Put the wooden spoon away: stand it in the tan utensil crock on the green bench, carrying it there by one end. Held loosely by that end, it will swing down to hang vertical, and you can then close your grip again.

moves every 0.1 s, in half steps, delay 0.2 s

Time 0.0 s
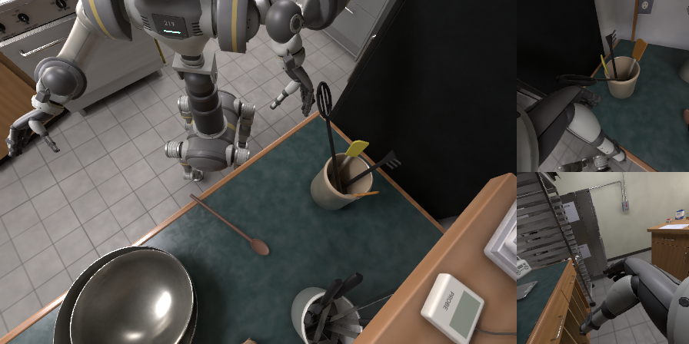C568 R357649320511556418402492481081t513490603i518589604m503590605r489590602l476588586e337672414 L528624343472588461406467492081t513510603i518411604m503411605r489410602l476412586e568576419

hold
E507490
E524467
E544440
E555425
E549433
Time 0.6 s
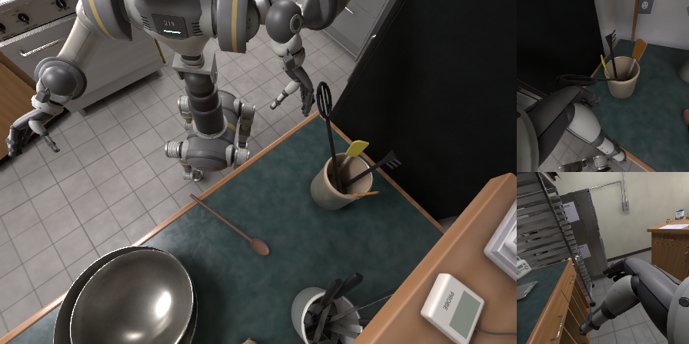C568 R357649320511556418402492481081t513490603i518589604m503590605r489590602l476588586e337672414 L528624343472588461406467492081t513510603i518411604m503411605r489410602l476412586e568576419

hold
hold
hold
R500500500
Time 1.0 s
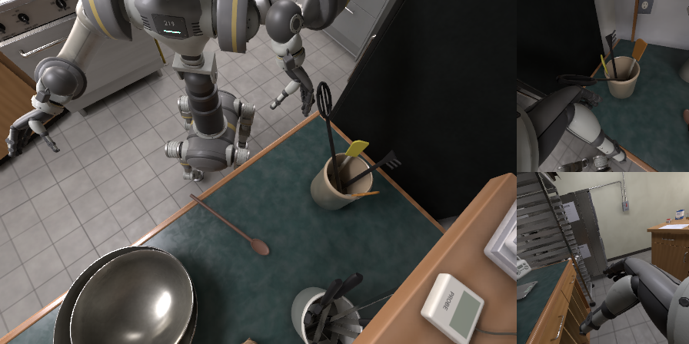C568 R357649320511556418402492481081t513490603i518589604m503590605r489590602l476588586e337672414 L528624343472588461406467492081t513510603i518411604m503411605r489410602l476412586e568576419

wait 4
Li499500500m500511500r500504501
Li497500500m500533492r500524499l501513505
Li496500500m501547473r501550481l504539502
Li496500500m502539461r502549460l506553481
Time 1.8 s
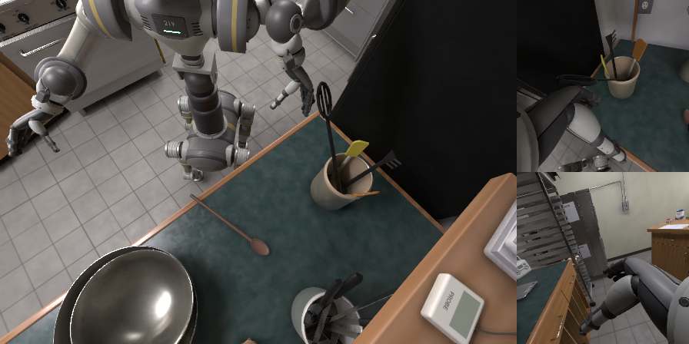C568 R357649320511556418402492481081t513490603i518589604m503590605r489590602l476588586e337672414 L528624343472588461406467492081t513510603i518411604m503413605r489411602l476412586e568576419

Lm502519467r502528457l504539461
hold
hold
Lm500500498r500500497l500499494
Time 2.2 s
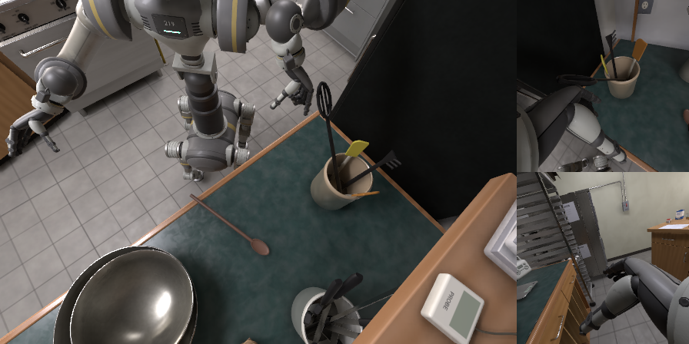C568 R357649320511556418402492481081t513490603i518589604m503590605r489590602l476588586e337672414 L528624343472588461406467492061t513510603i513411604m505463568r491466566l482467569e568576419

L498504499t500498501i500507502l501499497
L493514496500504504500t500494501i500510498
L486528492500508509500t500492500i500512493
L479548488498512515500t500490496i500511488
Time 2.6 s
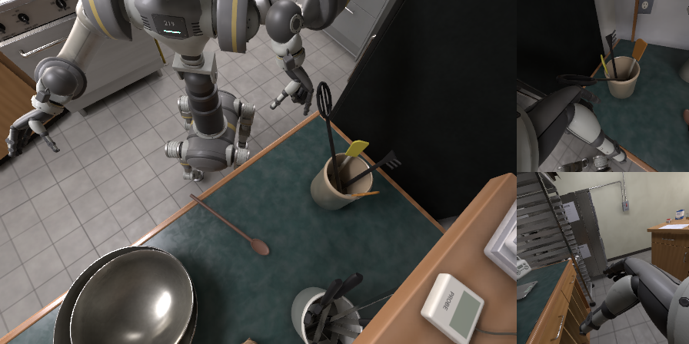C568 R357649320511556418402492481081t513490603i518589604m503590605r489590602l476588586e337672414 L528624343472588461406467492060t513510603i513413604m505463562r491466556l482467551e568576419

L469570485497516521500t500491494i500509489
L462588481495522525500i500509493
L459600479492530527500i501509497
L459606479489534528500t501503491i501505499
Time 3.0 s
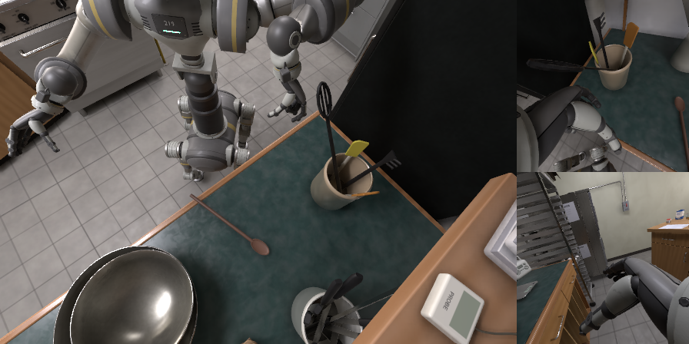C568 R357649320511556418402492481081t513490603i518589604m503590605r489590602l476588586e337672414 L524634341460584463410457500038t512497602i513430594m505463562r491466556l482467550e572584416

L460608485485540524500t499499488i500505500
L466604491481544517500t499494491i500504500
L472598496478548511500t500491494
L481586501475552504500t501490497
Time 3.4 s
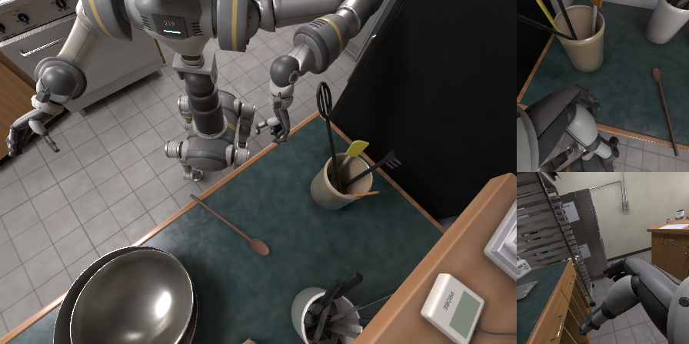C568 R357649320511556418402492481081t513490603i518589604m503590605r489590602l476588586e337672414 L514656337436571470423442525032t513495596i514438591m505463562r491466556l482467550e576596413

L490570506474554497500t501493500i500501500
L495552509472552489500t500494499i501508498m500500499r500500498l500500499
L498538508471552482500t500501500i500500501m500501500r500500499l500500499
L497528505474550477500t501499500i500498501m500500501l500501500
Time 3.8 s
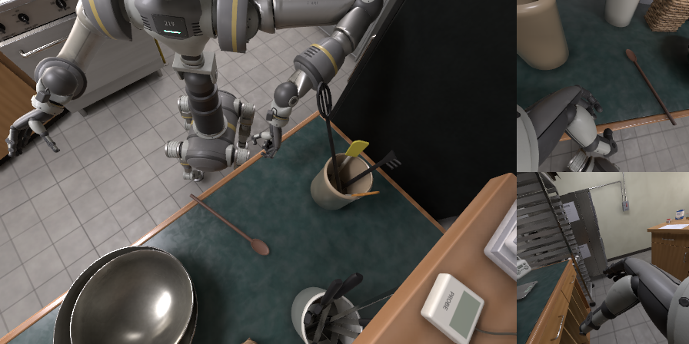C568 R357649320511556418402492481081t513490603i518589604m503590605r489590602l476588586e337672414 L509674338425565485442446561019t513484591i514441591m505463562r491466556l482467550e577600411

L496518503474548472500t501498500m500500501r500500501l500500501
L492510498475548470500
L485504494476546469500
L478502486477546467500
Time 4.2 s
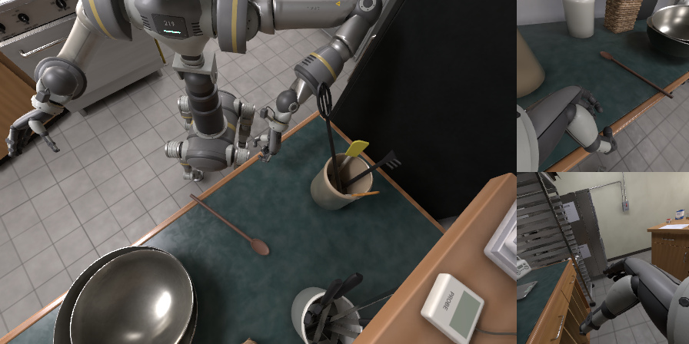C568 R357649320511556418402492481081t513490603i518589604m503590605r489590602l476588586e337672414 L509681339434575498463469588017t514482591i514442592m505463563r491466555l482468550e577602409

L469500478480546466500
L457500470483546465500
L445500458483546465500
L433504447484546466500
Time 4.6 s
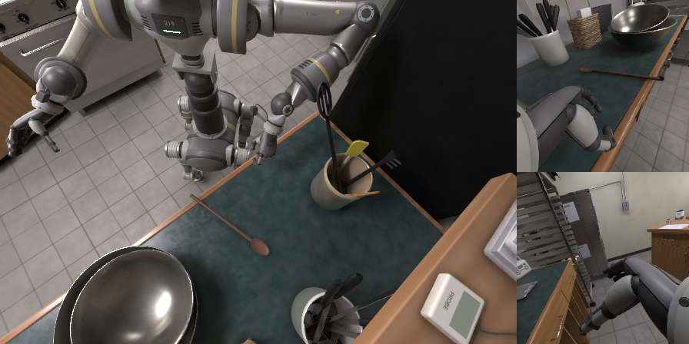C568 R357649320511556418402492481081t513490603i518589604m503590605r489590602l476588586e337672414 L505682337454589504491490599015t514480590i514441592m505463563r491466556l482467551e578609405

L420508438485546469500
L410514432486542472500
L405520429489538475500
L405528427491534479500
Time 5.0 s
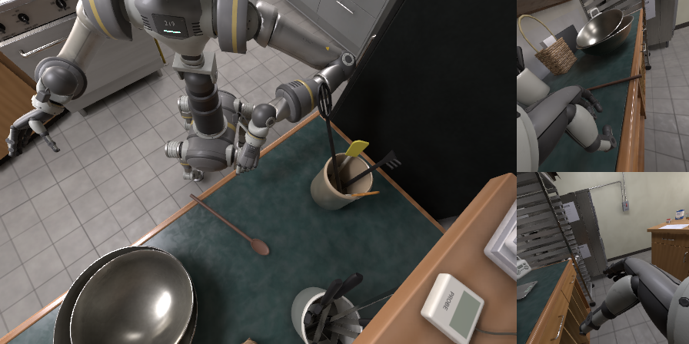C568 R357649320511556418402492481081t513490603i518589604m503590605r489590602l476588586e337672414 L492683326478598505523500597015t514480590i514441592m505463563r491466556l482467551e571641393

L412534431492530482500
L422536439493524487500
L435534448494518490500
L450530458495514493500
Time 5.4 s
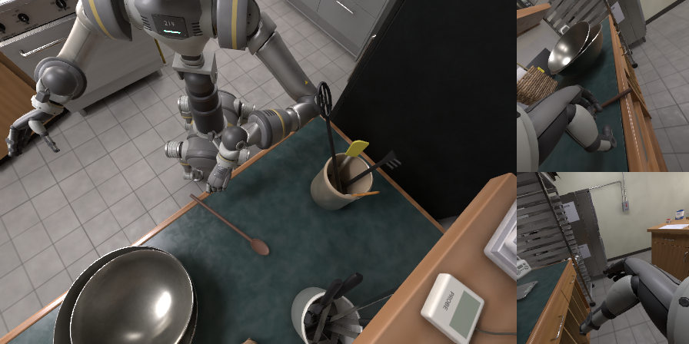C568 R357649320511556418402492481081t513490603i518589604m503590605r489590602l476588586e337672414 L473689310496600502547500588015t514480590i514441592m505463563r491466556l482467551e552659373

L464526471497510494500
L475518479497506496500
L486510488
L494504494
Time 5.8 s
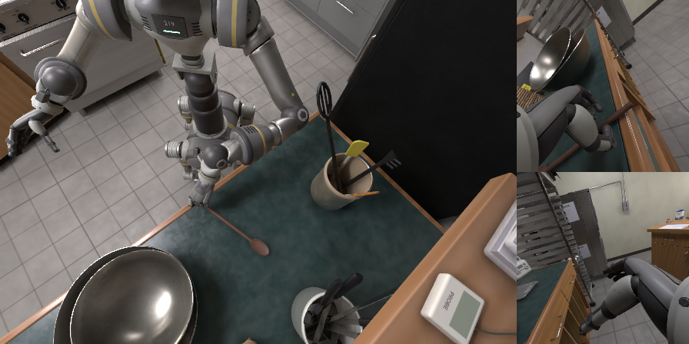C568 R357649320511556418402492481081t513490603i518589604m503590605r489590602l476588586e337672414 L462695301502600499557500582015t514480590i514441592m505463563r491466556l482467551e540663364

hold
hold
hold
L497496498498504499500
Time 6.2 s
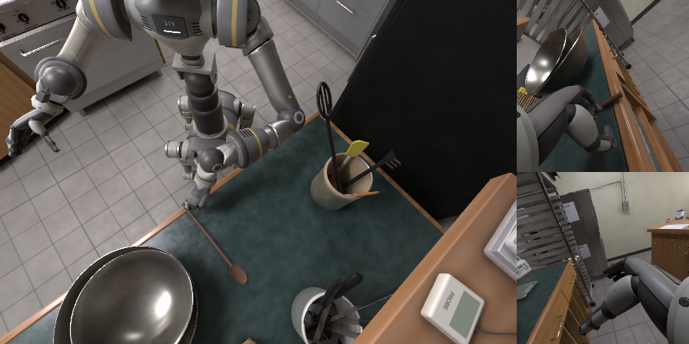C568 R357649320511556418402492481081t513490603i518589604m503590605r489590602l476588586e337672414 L460697299503600498557500582015t514480590i514441592m505463563r491466556l482467551e537664363

L492494493498508499500
L486492488498512499500e494484483
L480494482499514497500e494472474
L476496477497518496500e491466467
L473502478497520498500e487470470
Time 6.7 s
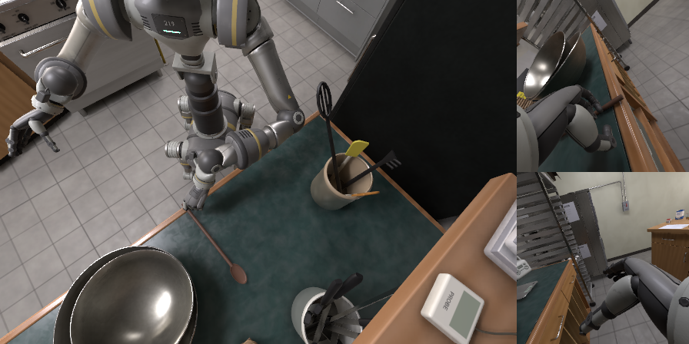C568 R357649320511556418402492481081t513490603i518589604m503590605r489590602l476588586e337672414 L459696298503600497562500579015t514480590i514441592m505463563r491466556l482467551e537662361

L478508481497518498500e488476477
L484510484497516498500e487482482
L488510489498510499500e492488486
L490508492498506499500e495490488
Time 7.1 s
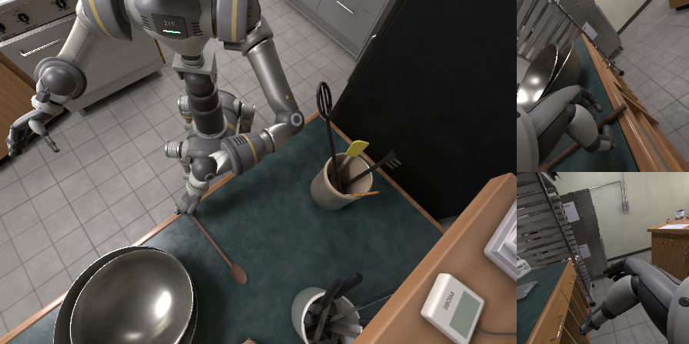C568 R357649320511556418402492481081t513490603i518589604m503590605r489590602l476588586e337672414 L454696293505600495572500570015t514480590i514441592m505463563r491466556l482467551e534656355

hold
hold
hold
hold
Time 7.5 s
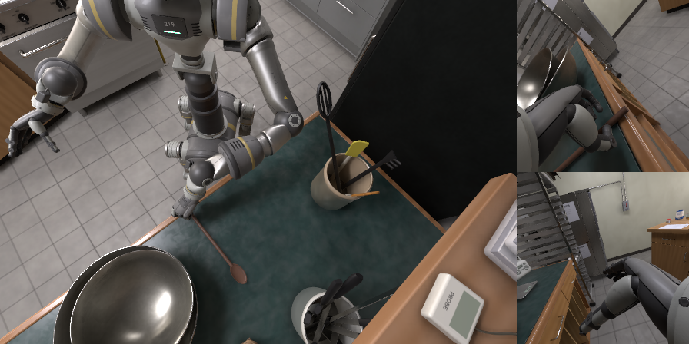C568 R357649320511556418402492481081t513490603i518589604m503590605r489590602l476588586e337672414 L452698291506600493575501566015t514480590i514441592m505463563r491466556l482467551e533654352

L501502498
L501506498
L500510500503500499500
L500512500e499494497
L501510498e500490496
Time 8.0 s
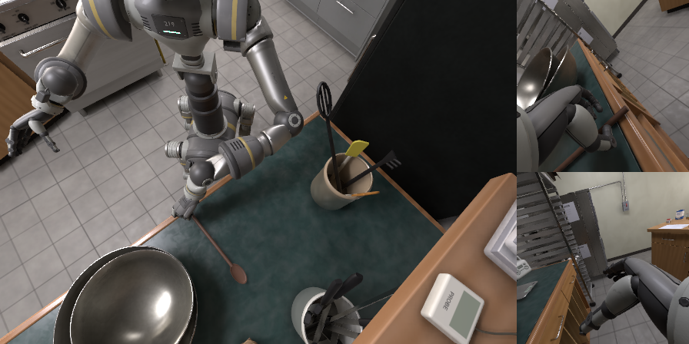C568 R357649320511556418402492481081t513490603i518589604m503590605r489590602l476588586e337672414 L452698291506600493575501566015t514480590i514441592m505463563r491466556l482467551e533654353

L501510498e501494498
L500512500e500498500
L500512500
L500512500
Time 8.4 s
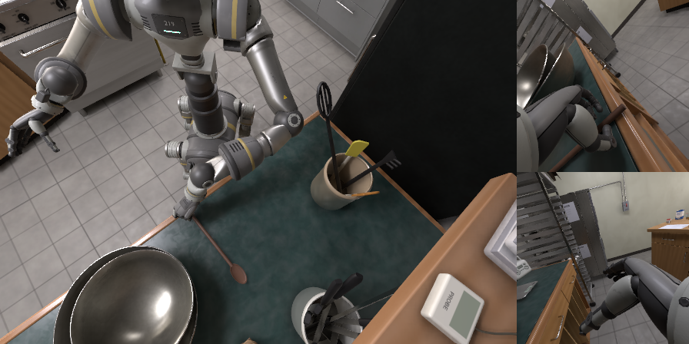C568 R357649320511556418402492481081t513490603i518589604m503590605r489590602l476588586e337672414 L452700291506600494575499566015t514480590i514441592m505463563r491466556l482467551e533653352

L500512500
L500512500e501496498
L500512500e502494497
L501510498e501496498
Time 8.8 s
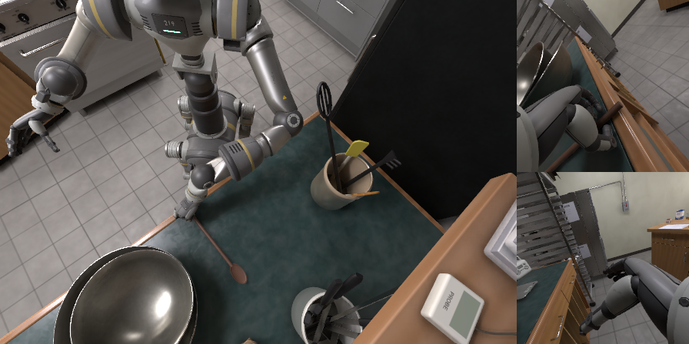C568 R357649320511556418402492481081t513490603i518589604m503590605r489590602l476588586e337672414 L452703291506600494575500566015t514480590i514441592m505463563r491466556l482467551e532653352

L500512500e500498500
L500512500e499498497
L502516501e499498497
L502500501i499499501e501502503
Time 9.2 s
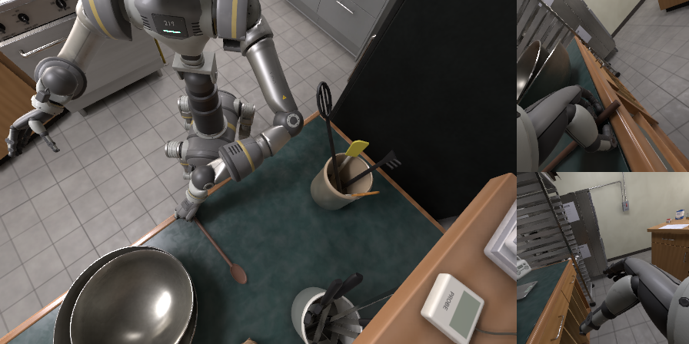C568 R357649320511556418402492481081t513490603i518589604m503590605r489590602l476588586e337672414 L452705291506600494575500566015t514480590i514442591m505463563r491466556l482467551e532652352

Le501504503
L500500500i499499501
R500498500
hold
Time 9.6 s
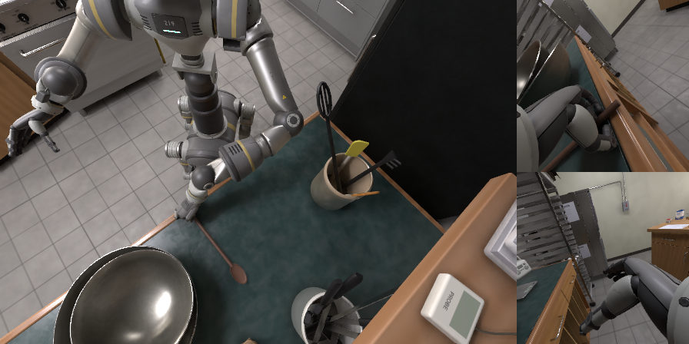C568 R357649320511556418402492481081t513490603i518589604m503590605r489590602l476588586e337672414 L452705291506600494575500566015t514480590i514441591m505463563r491466556l482467551e533652352

hold
L500502500
Lt500498500i500501501
Lt500495500i500504500
Li500505500
L502504501i500505500
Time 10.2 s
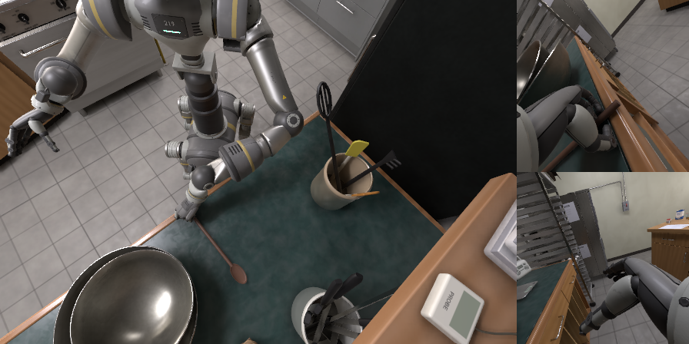C568 R357649320511556418402492481081t513490603i518589604m503590605r489590602l476588586e337672414 L452705291506600494575500566015t514480590i514441591m505463563r491466556l482467551e533652351

Li500505500
Lt500499500i500504501
Lt500498500i500504501
L500502500t500497500i500504501
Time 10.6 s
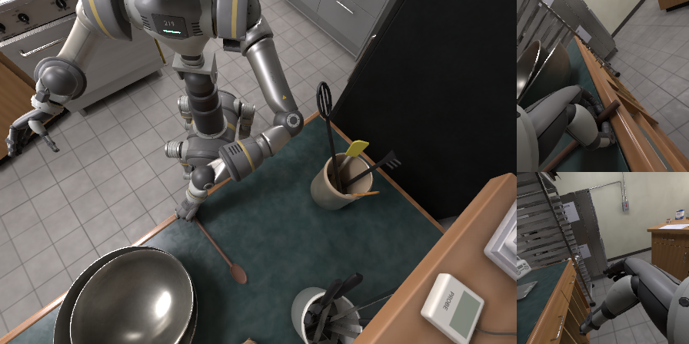C568 R357649320511556418402492481081t513490603i518589604m503590605r489590602l476588586e337672414 L452705291506600494575500566007t514475590i515447591m505463563r491466556l482467551e533652352

Lt500497500i500504500
Lt500499500
Lt501499499i501502499m500500499r500500499l500500499
Lt501495497i501505497m500500497r500500497l501500498
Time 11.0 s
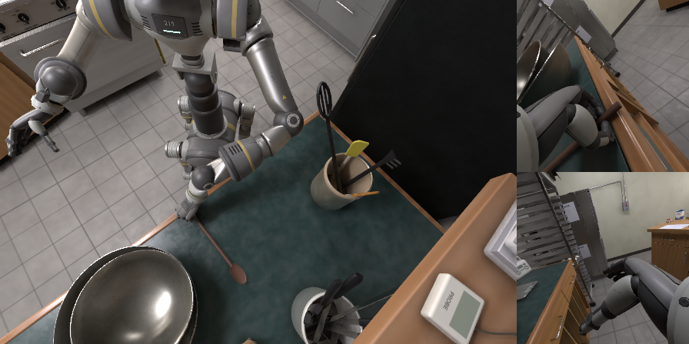C568 R357649320511556418402492481081t513490603i518589604m503590605r489590602l476588586e337672414 L452705291506600494575500566003t514473591i515451592m505463563r491466556l482467551e532652351

Lt501493496i501507496
Lm500500497l501500498
Lt500492497i501507497m500500497r500500498l501500498
Lr500500498
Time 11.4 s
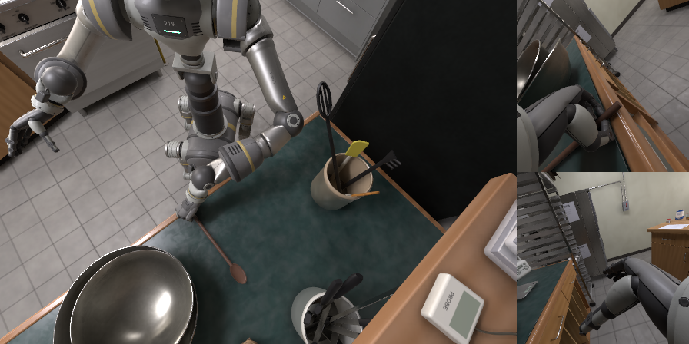C568 R357649320511556418402492481081t513490603i518589604m503590605r489590602l476588586e337672414 L452705291506600494575500566002t515472590i516452590m505463560r491466553l482467549e532652351

Lt501493497m500500497r500500498l500500498
L500500500r500500498l500500498
L499492502
L499482502m500500498r500500498l500499498
L495464502
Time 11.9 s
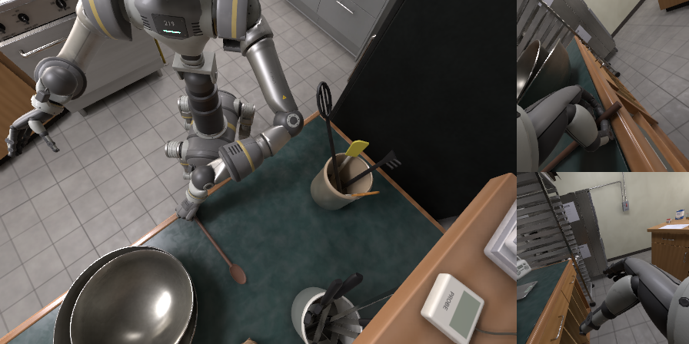C568 R357649320511556418402492481081t513490603i518589604m503590605r489590602l476588586e337672414 L452705291506600494575500566001t515472590i515452591m506463556r492466551l482467546e533652351

L490448501500498500500
L480430496500492500500m500499498r500499499l500499499
L470418488500488500500
L459410479500484500500
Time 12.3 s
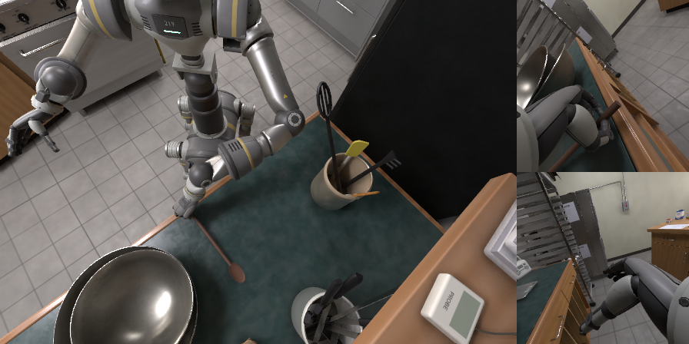C568 R357649320511556418402492481081t513490603i518589604m503590605r489590602l476588586e337672414 L451698292506600494575500566001t515472590i515452591m506463554r492466549l482466544e533650350

L458408472500480500500
L458406468500476500500r500499499l500499499
L464406466502476501500
L473404467505478507500
